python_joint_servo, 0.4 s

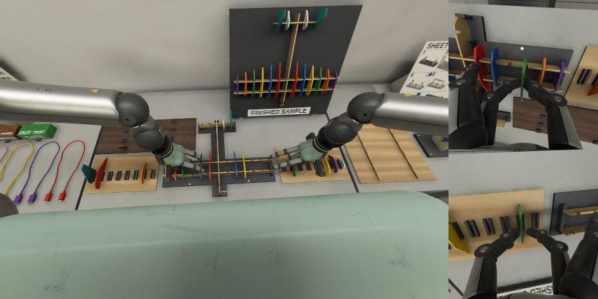R joints 89 73 -117 127 -61 -11 49, 354 -307 56, 0 14 -99, 0 99 14, 11, tips 0 -15 145, 23 102 129, 0 14 146, -23 103 129. L joints 89 43 -113 131 -64 -15 83, 356 141 79, 0 -14 -99, 1 99 -14, 0, tips 0 7 144, 23 -78 145, 0 -8 146, -23 -77 145. Torso joints 743. Base. Camera 117 -5 683, 45 -3 -89, -6 -100 0
right.servo_j([1.553, 1.270, -2.041, 2.208, -1.063, -0.196, 0.854])
right.gripper.move(0.011)
right.move_thumb(0.000, -0.015, 0.145)
right.move_index(0.023, 0.102, 0.129)
right.move_middle(0.000, 0.014, 0.146)
right.move_ring(-0.023, 0.103, 0.129)
left.servo_j([1.555, 0.756, -1.971, 2.282, -1.113, -0.263, 1.442])
left.gripper.move(0.000)
left.move_thumb(0.000, 0.007, 0.144)
left.move_index(0.023, -0.078, 0.145)
left.move_middle(0.000, -0.008, 0.146)
left.move_ring(-0.023, -0.077, 0.145)
torso.move(0.743)
base.move(0.000, 0.000, 0.000)

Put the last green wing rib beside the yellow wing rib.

right.servo_j([1.553, 1.267, -2.040, 2.210, -1.064, -0.197, 0.858])
right.move_index(0.023, 0.102, 0.130)
right.move_middle(0.000, 0.013, 0.146)
right.move_ring(-0.023, 0.102, 0.130)
left.servo_j([1.554, 0.760, -1.972, 2.282, -1.112, -0.264, 1.436])
left.move_thumb(0.000, -0.012, 0.133)
left.move_index(0.023, -0.077, 0.145)
left.move_middle(0.000, 0.022, 0.127)
left.move_ring(-0.023, -0.078, 0.145)
